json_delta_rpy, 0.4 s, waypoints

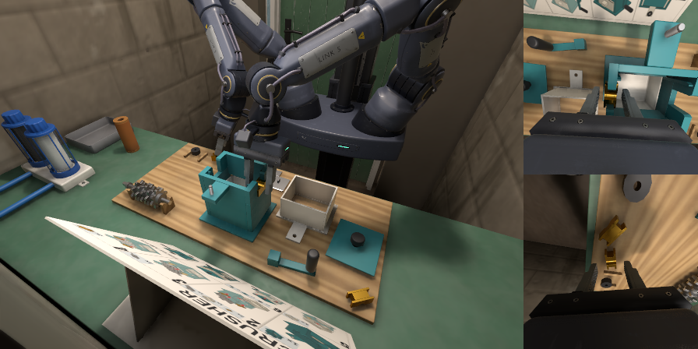R 366 -300 64, 11 -32 -94, 95 31 0, 48. L 544 -62 132, 17 0 -98, -1 -100 0, 40. Camera 917 147 513, -68 -37 -63, -46 89 -2

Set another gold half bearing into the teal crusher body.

{"right": {"position": {"x": 4.2, "y": -11.0, "z": -34.8}, "rotation": {"roll": 0.0, "pitch": 0.1, "yaw": 0.5}}, "left": {"position": {"x": -0.3, "y": 0.6, "z": 0.2}}}
